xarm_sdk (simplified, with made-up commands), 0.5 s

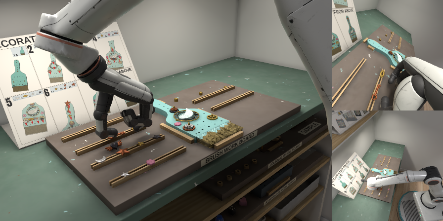R 595 -219 843, 5 3 -100, -48 -87 -5, 24, tips 24 34 155, 24 99 157, 9 62 105, -14 57 94, -30 56 85. Base. Camera 183 320 1205, 44 -80 -41, -89 -46 -4
arm.set_servo_cartesian([594.7, -218.5, 842.9, -177.0, -1.7, -29.0])
arm.set_gripper_position(152)
arm.move_thumb(24.0, 34.4, 154.6)
arm.move_index(23.6, 98.5, 156.8)
arm.move_middle(9.0, 61.6, 105.1)
arm.move_ring(-14.3, 57.2, 93.9)
arm.move_little(-30.3, 55.6, 84.8)
base.move(0.0, 0.0, 0.0)

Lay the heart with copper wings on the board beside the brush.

arm.set_servo_cartesian([593.8, -197.4, 851.2, -177.4, -15.3, -16.2])
arm.set_gripper_position(168)
arm.move_thumb(23.6, 33.0, 154.7)
arm.move_index(23.7, 100.1, 156.8)
arm.move_middle(9.0, 61.6, 105.2)
arm.move_ring(-14.4, 57.2, 93.1)
arm.move_little(-30.0, 55.7, 84.9)
